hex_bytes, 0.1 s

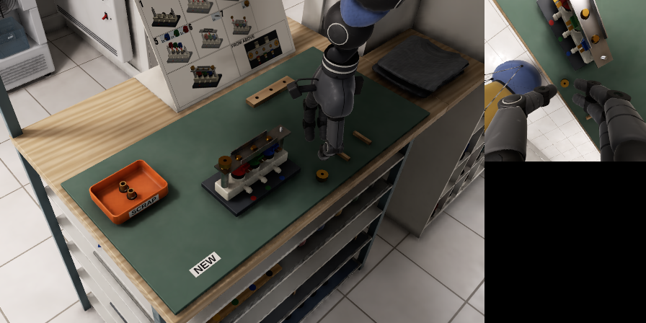R 178 656 691, -1 100 4, -15 -4 99, 28, tips 0 -26 177, 15 25 178, -15 25 178. Base. Camera 785, 3 72 69, 100 -4 0

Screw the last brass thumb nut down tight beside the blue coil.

7BC7E58D77FF81167ED00800800800800800800800800800800800800
